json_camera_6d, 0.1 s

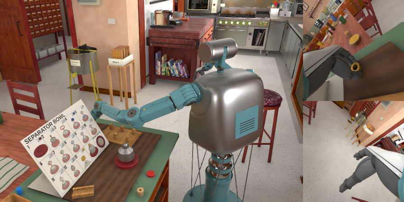R 371 -154 1884, 1 90 44, -52 -37 77, 96, tips 15 -12 123, 21 106 124, 4 106 125. L -406 196 1607, 1 90 43, 99 5 -15, 30, tips 15 -24 124, 21 -69 126, 4 -68 125. Base. Camera 1697, -1 -90 -44
{"right": {"position": [0.371, -0.154, 1.884], "rotation": [-0.855, 0.236, -0.461, -0.518, -0.367, 0.773], "gripper": 0.096, "thumb": [0.015, -0.012, 0.123], "index": [0.021, 0.106, 0.124], "middle": [0.004, 0.106, 0.125]}, "left": {"position": [-0.406, 0.196, 1.607], "rotation": [0.156, -0.431, 0.889, 0.988, 0.055, -0.147], "gripper": 0.030, "thumb": [0.015, -0.024, 0.124], "index": [0.021, -0.069, 0.126], "middle": [0.004, -0.068, 0.125]}, "base": [0.000, 0.000, 0.000]}

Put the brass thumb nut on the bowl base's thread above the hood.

{"right": {"position": [0.371, -0.154, 1.884], "rotation": [-0.855, 0.236, -0.461, -0.518, -0.366, 0.773], "gripper": 0.096, "thumb": [0.015, -0.012, 0.123], "index": [0.021, 0.106, 0.124], "middle": [0.004, 0.106, 0.125]}, "left": {"position": [-0.405, 0.192, 1.606], "rotation": [0.156, -0.431, 0.889, 0.988, 0.055, -0.147], "gripper": 0.015, "thumb": [0.016, -0.031, 0.123], "index": [0.020, -0.063, 0.124], "middle": [0.005, -0.065, 0.124]}, "base": [0.000, 0.000, 0.000]}
